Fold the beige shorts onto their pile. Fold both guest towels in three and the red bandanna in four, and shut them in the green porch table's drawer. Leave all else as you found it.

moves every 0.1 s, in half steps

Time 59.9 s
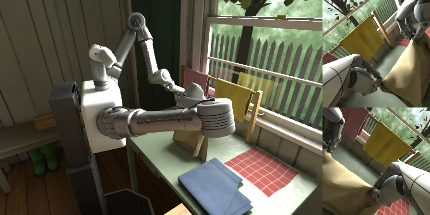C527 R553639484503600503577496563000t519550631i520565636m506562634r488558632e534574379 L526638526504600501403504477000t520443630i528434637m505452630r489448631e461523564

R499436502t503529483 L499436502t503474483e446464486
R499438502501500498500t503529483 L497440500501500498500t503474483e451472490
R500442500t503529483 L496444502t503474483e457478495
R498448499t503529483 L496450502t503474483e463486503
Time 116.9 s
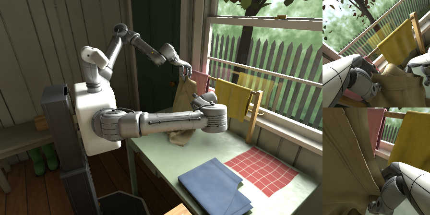C527 R560662536467591526563500578049t513519634i525583636m506584635r488585631e544598417 L537609560508600503408509461001t518454632i530438636m508434636r488444632e432539592

Rt500503500i500497500m500496500r500497500 Lt504466481
Rm500499500r500496500 Lt504466481
Rt501510498i500495499m500497499 Lt504466481
Rt500501500i500498500m500498500r500499500 Lt504466481
Rr500497500 Lt504466481
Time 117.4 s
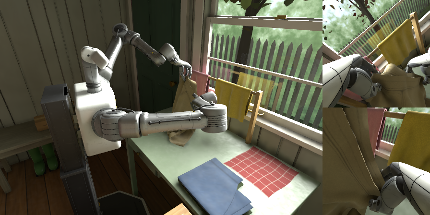C527 R560662536467591526563500578038t515525633i525578635m506581635r488581631e544598417 L537609560508600503408509461001t518454632i530438636m508434636r488444632e432539592

Rt500504500i500497500m500499500r500494500 Lt504466481
Rt500499500i500499500r500500501 Lt504466481
Rt500501500i500498500m500496500r500499500 Lt504466481
Rt500501500i500498500m500496500r500498500 Lt504466481
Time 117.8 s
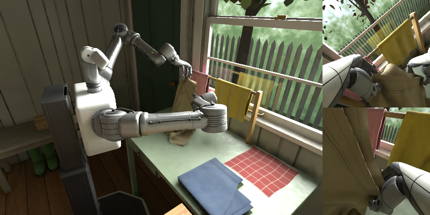C527 R560662536467591526563500578038t514525634i525577635m506580635r489578632e544598417 L537609560508600503408509461001t518454632i530438636m508434636r488444632e432539592

Rm500496500 Lt504466481
Rt500505499i500496499m500499500r500495500 Lt504466481
Rt500499500i500499500r500499500 Lt504466481
Rt500501500i500498500m500497500r500498500 Lt504466481
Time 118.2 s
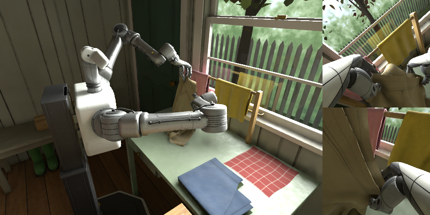C527 R560662536467591526563500578031t515528633i525573635m506576635r489574631e544598417 L537609560508600503408509461001t518454632i530438636m508434636r488444632e432539592

Rt500507499i500496500m500498500r500497500 Lt504466481
Rt502522494i499488497m500494498r500496500 Lt504466481
Rt503533488i498482494m500490497r500496500 Lt504466481
Rt503529488i498483494m500489497r500496500 Lt504466481
